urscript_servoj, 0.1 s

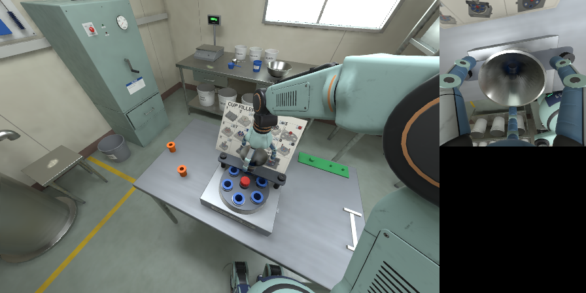R joints -14 11 105 -3 56 166, 429 103 231, 1 0 -100, -87 -49 -1, 135, tips 0 -76 147, 66 38 147, -65 38 147. Torso joints 260. Base. Camera 52 216 706, 66 5 -75, 7 -100 0
servoj([-0.2398, 0.1901, 1.8260, -0.0504, 0.9687, 2.8906])
rq_move(12)
set_thumb([0.000, -0.076, 0.147])
set_index([0.066, 0.038, 0.147])
set_middle([-0.065, 0.038, 0.147])
set_torso([0.260])
set_base([0.000, 0.000, 0.0000])

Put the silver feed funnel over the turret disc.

servoj([-0.2442, 0.1518, 1.7890, -0.0488, 1.0446, 2.8908])
set_thumb([0.000, -0.075, 0.146])
set_middle([-0.066, 0.038, 0.147])
